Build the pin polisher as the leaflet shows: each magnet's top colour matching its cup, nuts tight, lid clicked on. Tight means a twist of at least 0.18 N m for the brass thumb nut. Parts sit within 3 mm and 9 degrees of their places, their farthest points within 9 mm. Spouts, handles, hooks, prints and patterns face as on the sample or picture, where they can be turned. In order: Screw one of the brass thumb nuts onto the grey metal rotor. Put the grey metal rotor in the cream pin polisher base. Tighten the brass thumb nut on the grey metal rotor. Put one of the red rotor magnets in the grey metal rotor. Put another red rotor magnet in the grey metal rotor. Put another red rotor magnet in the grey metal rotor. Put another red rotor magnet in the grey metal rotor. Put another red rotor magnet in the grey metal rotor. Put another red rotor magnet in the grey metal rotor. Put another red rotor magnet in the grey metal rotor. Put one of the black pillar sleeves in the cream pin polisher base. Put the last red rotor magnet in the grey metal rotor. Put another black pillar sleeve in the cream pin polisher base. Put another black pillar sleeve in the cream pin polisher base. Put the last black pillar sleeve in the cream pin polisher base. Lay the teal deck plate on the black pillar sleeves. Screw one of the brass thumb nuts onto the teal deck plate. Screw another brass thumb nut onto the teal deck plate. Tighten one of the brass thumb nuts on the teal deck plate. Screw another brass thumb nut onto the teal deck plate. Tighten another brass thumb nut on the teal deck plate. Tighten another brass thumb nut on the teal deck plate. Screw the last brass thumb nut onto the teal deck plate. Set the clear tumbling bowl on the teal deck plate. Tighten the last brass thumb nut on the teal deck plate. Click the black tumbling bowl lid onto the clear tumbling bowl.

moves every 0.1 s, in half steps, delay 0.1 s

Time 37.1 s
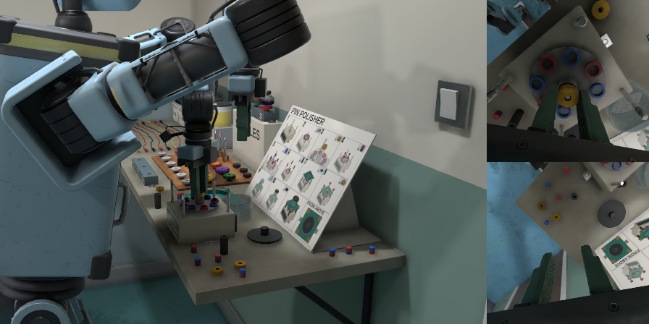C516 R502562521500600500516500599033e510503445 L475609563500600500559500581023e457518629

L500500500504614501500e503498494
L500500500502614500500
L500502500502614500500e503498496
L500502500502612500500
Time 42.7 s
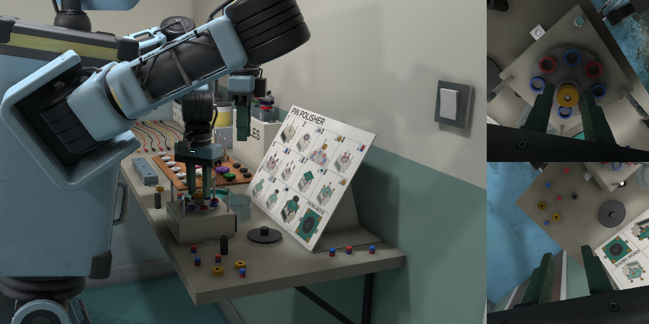C516 R502562521500600500516500599033e510503445 L475609563500600501420499560028e458517628

L500500500502612500500e500498500
L500500500502614502500
L500500500502614502493e502500498
L500500500502614502504
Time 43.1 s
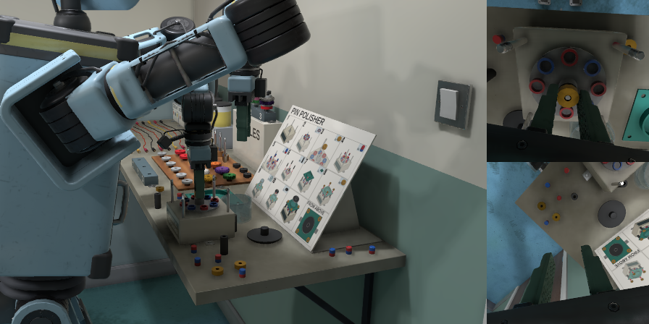C516 R502562521500600500516500599033e510503445 L475609563500600500493500600024e458517628

L500500500502614502500e503500496
L500500500502614500500
L500500500502614500500
L500500500504612501500e503498496
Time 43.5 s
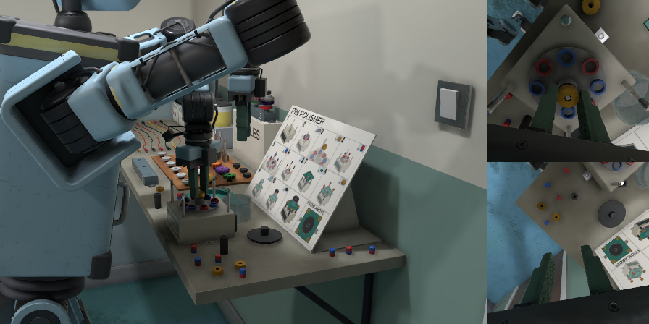C516 R502562521500600500516500599033e510503445 L475609563500600500571500571024e458518629

L500500500502612500500
L500500500502614500500e501498496
L500500500502614500500
L500500500502614500500
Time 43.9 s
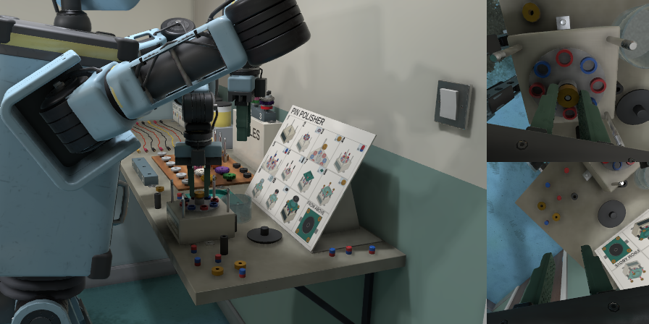C516 R502562521500600500516500599033e510503445 L475609563500600501600500493024e458518629

L500500500502614500500e503498496
L500500500502614500500
L500500500502612500500
L500500500504614501500e503498496
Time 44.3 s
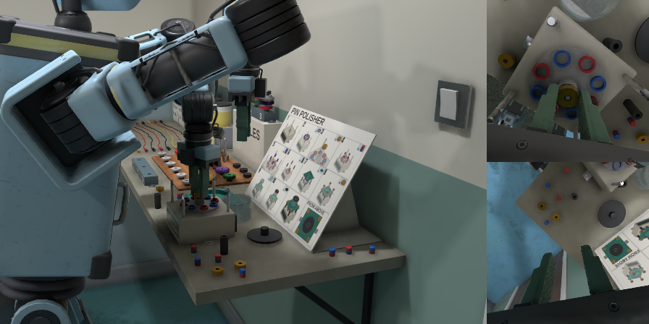C516 R502562521500600500516500599033e510503445 L475609563500600500561500420024e458518629

L500500500504614501500
L500500500504614501500e503496494
L500500500504614501500
L500500500504612501500
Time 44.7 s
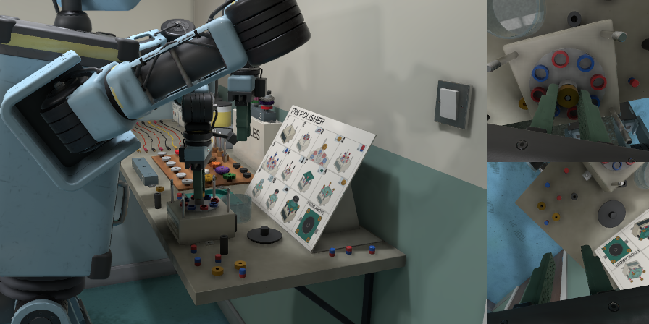C516 R502562521500600500516500599033e510503445 L475609563500600500479500402024e458519629

L500500500504612501500e503498494
L500500500504614501500
L500500500502592500500
L500500500502548500500e501496496
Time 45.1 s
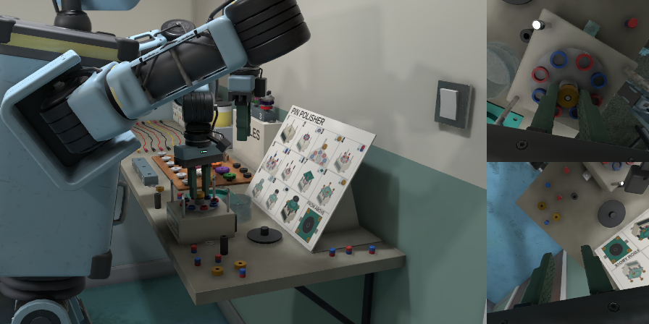C516 R502562521500600500516500599033e510503445 L475609563500600501414500449024e458519629

hold
hold
hold
L500500500500452498510
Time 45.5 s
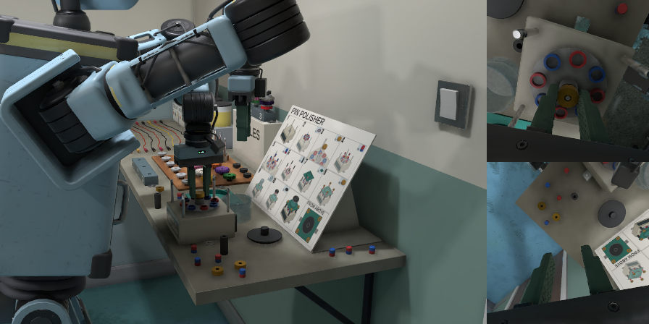C516 R502562521500600500516500599033e510503445 L475609563500600501408500460024e458518629

L500500500500404498507e502498498
L500500500500388498500
L500500500500386500500e500498498
L500500500498386498500
